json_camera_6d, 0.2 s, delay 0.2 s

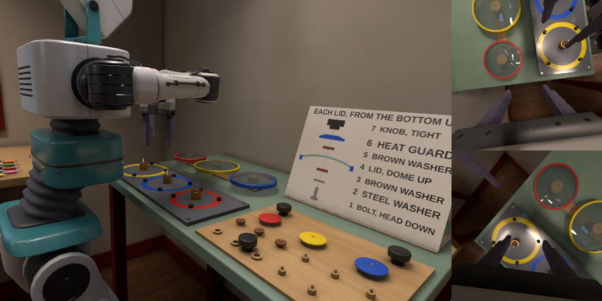R -269 -26 1121, -6 97 23, 96 12 -26, 85. L -286 -71 1302, 6 100 6, -76 8 -65, 85. Base. Camera 308, 4 -98 -19
{"right": {"position": [-0.269, -0.026, 1.121], "rotation": [0.281, -0.204, 0.938, 0.958, 0.121, -0.260], "gripper": 0.085}, "left": {"position": [-0.286, -0.071, 1.302], "rotation": [0.648, 0.003, -0.761, -0.759, 0.084, -0.646], "gripper": 0.085}, "base": [0.000, 0.000, 0.000]}

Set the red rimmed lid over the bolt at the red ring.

{"right": {"position": [-0.220, -0.028, 1.147], "rotation": [0.004, -0.269, 0.963, 0.997, 0.074, 0.017], "gripper": 0.085}, "left": {"position": [-0.212, -0.044, 1.325], "rotation": [0.630, 0.002, -0.777, -0.774, 0.090, -0.627], "gripper": 0.085}, "base": [0.000, 0.000, 0.000]}
